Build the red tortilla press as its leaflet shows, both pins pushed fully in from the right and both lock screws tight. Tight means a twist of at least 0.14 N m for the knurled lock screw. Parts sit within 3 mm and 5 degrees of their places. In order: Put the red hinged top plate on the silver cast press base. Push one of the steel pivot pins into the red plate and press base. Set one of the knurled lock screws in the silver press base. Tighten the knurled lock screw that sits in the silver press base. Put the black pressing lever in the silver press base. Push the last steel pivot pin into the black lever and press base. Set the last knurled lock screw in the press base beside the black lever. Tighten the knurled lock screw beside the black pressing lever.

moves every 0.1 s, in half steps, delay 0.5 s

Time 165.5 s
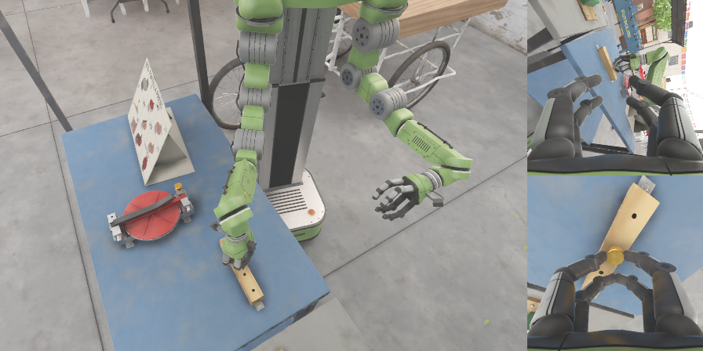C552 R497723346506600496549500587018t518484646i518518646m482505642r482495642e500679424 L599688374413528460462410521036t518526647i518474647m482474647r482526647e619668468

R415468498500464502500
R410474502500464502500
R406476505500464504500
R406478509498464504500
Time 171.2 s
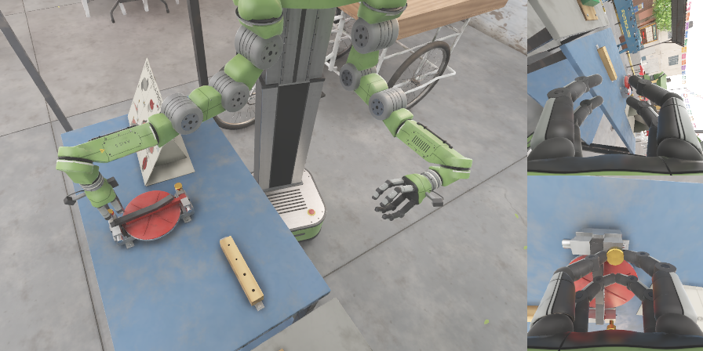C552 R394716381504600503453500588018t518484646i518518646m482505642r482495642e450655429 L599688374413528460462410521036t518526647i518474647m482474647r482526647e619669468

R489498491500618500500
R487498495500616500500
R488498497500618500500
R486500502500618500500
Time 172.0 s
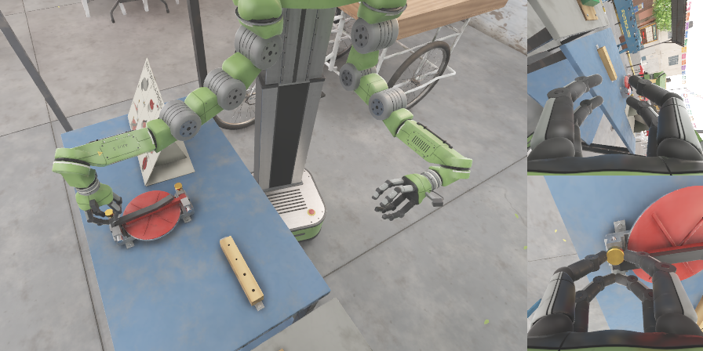C552 R391716374502600496593499538018t518484646i518518646m482505642r482495642e448660428 L599688374413528460462410521036t518526647i518474647m482474647r482526647e619669468

R496498517500618500500
R498500516500618500500
R502500518500618500500
R506498517500618500500
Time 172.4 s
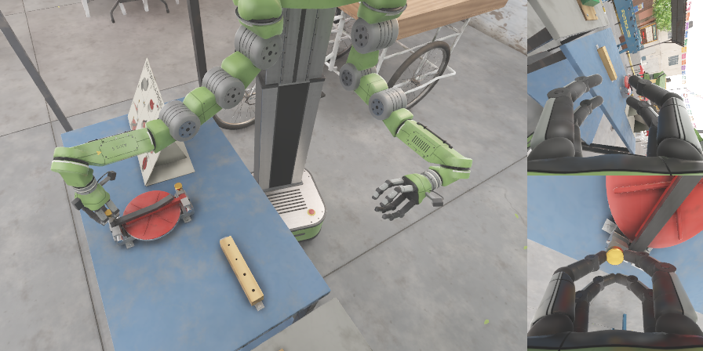C552 R387716375498600495582499443018t518483646i518517646m482505642r482495642e447661428 L599688374413528460462410521036t518526647i518474647m482474647r482526647e619669468

R510500515500618500500
R512500515500618500500
R514500513500610500500t500522490i500469484m500480488r500520488
R511500507500568500500t500508497i500489496m500493497r500507497
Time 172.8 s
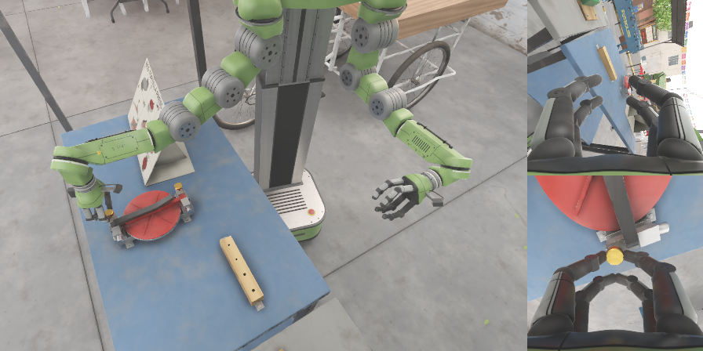C552 R385716378495600499507500400018t518483646i518517646m482505642r482495642e447662428 L599688374413528460462410521036t518526647i518474647m482474647r482526647e619669468

R504500504500526500500t500499500i500500501m500501500r500499500
R502500502t500499500i500501500
Rt500499500i500501500m500501500r500499500
Rt500499500i500502500m500502500r500498500
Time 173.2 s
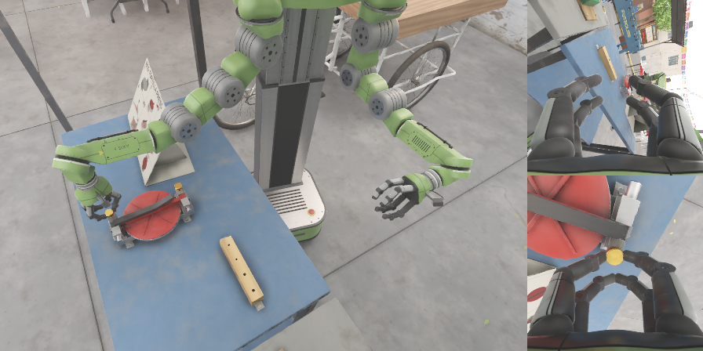C552 R387716382496600503427500432018t518483646i518517646m482505642r482495642e448664429 L599688374413528460462410521036t518526647i518474647m482474647r482526647e619669468

Rt500495500i500505500m500508501r500492501
Rt501493500i500507500m500513503r500487503
Ri500504500m500513503r500487503
Rt500499500m500510503r500490503
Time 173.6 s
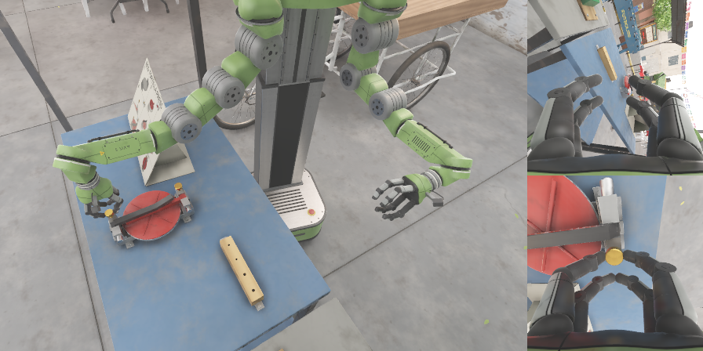C552 R388716382498600504409500458022t518480646i518519647m482507642r482493642e448664429 L599688374413528460462410521036t518526647i518474647m482474647r482526647e619669468

R500496502500480500500r500494502
R494496497500436500500m500504501
R491496493500400500500t500501500r500498500
R491496491500386502500
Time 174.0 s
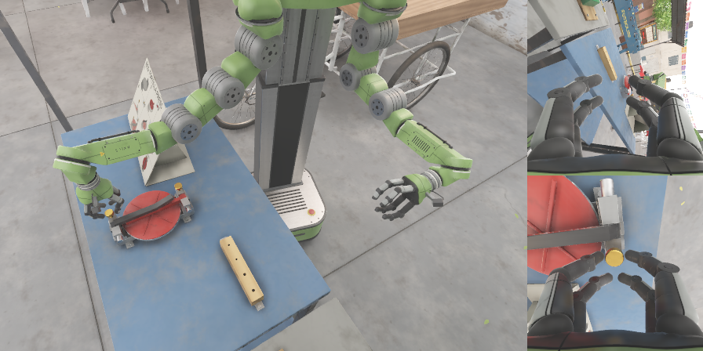C552 R388716382498600504409500458032t518476646i518523647m482514643r482486643e448664429 L599688374413528460462410521036t518526647i518474647m482474647r482526647e619669468

R495498489500382502500r500499500
R498496486500382502500
R502496486500384502500
R506496485500384502500
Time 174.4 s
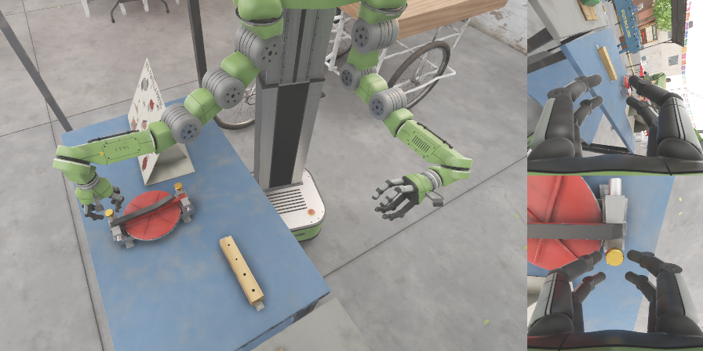C552 R387716382497600504421500439035t518474646i518525647m482523646r482476647e448664429 L599688374413528460462410521036t518526647i518474647m482474647r482526647e619669468

R509496487498382502500
R513496488498382500500
R515498492500384500500
R517498494500384502500
